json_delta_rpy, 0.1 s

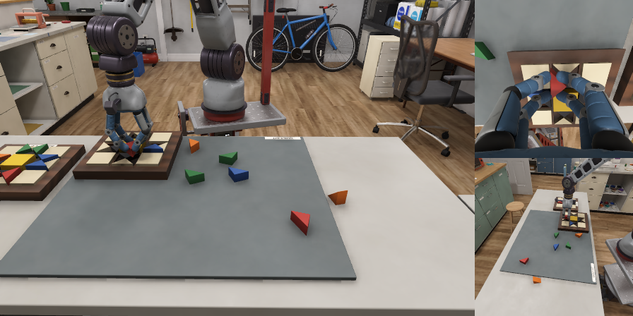R 670 -316 86, 0 -1 -100, -27 -96 1, 7, tips 19 -11 146, 18 12 146, -18 11 146, -18 -12 146. Camera 1404 -242 443, -83 22 -50, 26 97 0

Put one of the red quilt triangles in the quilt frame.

{"arm": {"position": {"x": -0.2, "y": -0.5, "z": -5.3}, "rotation": {"roll": 0.2, "pitch": 0.1, "yaw": 0.3}, "grip": 0.00}}
